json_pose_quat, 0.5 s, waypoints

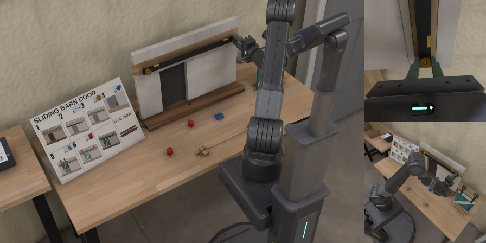R 665 -252 300, 100 8 0, -1 6 100, 27. Base. Camera -846 713 1430, 68 -30 -67, -44 -90 -4
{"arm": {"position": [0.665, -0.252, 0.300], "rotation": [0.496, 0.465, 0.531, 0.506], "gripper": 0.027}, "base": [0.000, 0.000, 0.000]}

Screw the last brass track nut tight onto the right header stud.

{"arm": {"position": [0.664, -0.251, 0.301], "rotation": [0.128, 0.680, 0.184, 0.698], "gripper": 0.019}}
